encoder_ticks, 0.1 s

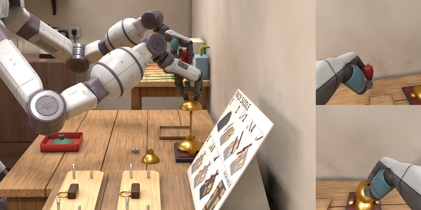R joints 58 31 -26 103 25 -79 62, 828 -194 230, 17 37 -91, 91 -42 0, 5, tips 21 40 153, 24 76 155, 9 55 79. L joints 71 31 -31 95 43 -76 46, 859 142 304, 4 -40 -91, -100 -9 -1, 0, tips 22 -45 152, 24 -74 154, 9 -56 78. Torso joints 466. Base. Camera 492 -1942 590, 12 97 -22, 99 -12 0
2713,2396,1755,3218,2335,1144,2757,5,21,40,153,24,76,155,9,55,79,2855,2401,1690,3134,2538,1182,2575,0,22,-45,152,24,-74,154,9,-56,78,466,0,0,2048

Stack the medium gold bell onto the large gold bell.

2707,2395,1754,3214,2331,1154,2757,0,22,49,150,25,69,152,9,55,79,2855,2401,1690,3135,2538,1181,2575,0,25,-65,144,27,-55,147,9,-56,78,466,0,0,2048
